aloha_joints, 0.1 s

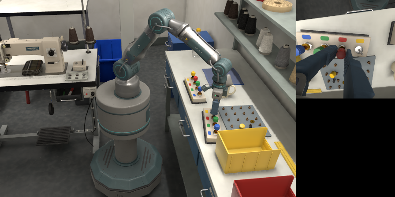R joints 27 30 91 0 60 -17, 542 -263 85, -1 0 -100, 17 98 0, 25. Torso joints 14. Camera 357 -1580 1025, -10 82 -56, 99 12 0
[0.474, 0.517, 1.591, -0.003, 1.046, -0.298, 0.27, 0.014]

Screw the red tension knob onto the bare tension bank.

[0.472, 0.526, 1.578, -0.009, 1.037, 0.196, 0.19, 0.014]
